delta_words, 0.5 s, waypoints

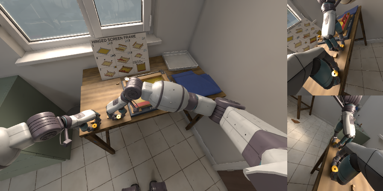R -156 611 291, 0 100 0, -99 0 -13, 18, tips 22 37 153, 34 76 154, 10 74 154. L -290 612 230, 0 100 0, -53 0 -85, 18, tips 21 -37 153, 34 -73 155, 9 -77 154. Base. Head -8 54. Camera 641, 0 80 59, 100 0 0

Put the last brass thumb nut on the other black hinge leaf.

R right 1 up 25 away 1 close 15t501510497i499495499m500494498 L right 1 up 24 away 1 ccw 1 close 15t501489497i499507498m500504499 B500500500 E500500
